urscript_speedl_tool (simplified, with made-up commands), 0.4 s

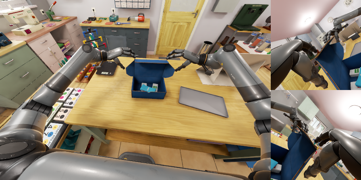R 241 336 498, -63 72 30, -65 -70 31, 88, tips 17 -6 124, 28 99 125, 6 99 125, -17 99 121. L -47 335 517, 67 72 20, -68 70 -22, 88, tips 17 6 124, 28 -99 124, 6 -99 124, -17 -99 121. Base. Head 7 50. Camera 563, 0 77 64, 100 0 0

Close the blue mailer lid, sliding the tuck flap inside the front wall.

right: speedl(in_tool([0.000, 0.002, 0.003, 0.01, 0.00, -0.01]), a=5)
right: rq_move(21)
right: set_thumb([0.000, 0.000, 0.000])
right: set_index([0.000, 0.000, 0.000])
right: set_middle([0.000, 0.000, 0.000])
right: set_ring([0.000, 0.000, 0.000])
left: speedl(in_tool([0.002, -0.002, 0.002, 0.00, 0.01, 0.01]), a=5)
left: rq_move(21)
left: set_thumb([0.000, 0.000, 0.000])
left: set_index([0.000, 0.000, 0.000])
left: set_middle([0.000, 0.000, 0.000])
left: set_ring([0.000, 0.000, 0.000])
set_base([0.000, 0.000, 0.000])
set_head([0.00, 0.00])
